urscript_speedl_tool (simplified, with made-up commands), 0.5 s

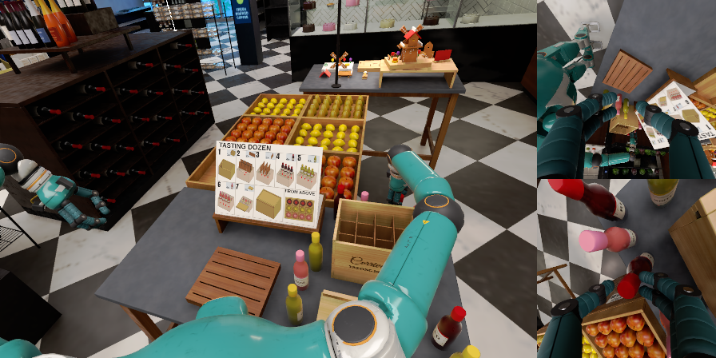R 409 724 754, 26 94 22, -70 34 -64, 33, tips 0 -25 146, 12 25 146, -12 25 147. L -502 475 513, 49 87 7, -12 -1 99, 26, tips 0 22 146, 12 -21 147, -12 -21 147. Base. Camera 902, -7 61 79, 99 11 0

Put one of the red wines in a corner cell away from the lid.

right: speedl(in_tool([0.000, 0.000, 0.000, 0.00, 0.00, 0.00]), a=5)
right: rq_move(242)
right: set_thumb([0.000, 0.034, -0.012])
right: set_index([0.000, -0.025, -0.007])
right: set_middle([0.000, -0.026, -0.009])
left: speedl(in_tool([0.000, 0.000, 0.000, 0.00, 0.00, 0.00]), a=5)
left: rq_move(203)
left: set_thumb([0.000, 0.000, 0.000])
left: set_index([0.000, 0.000, 0.000])
left: set_middle([0.000, 0.000, 0.000])
set_base([0.000, 0.000, 0.000])
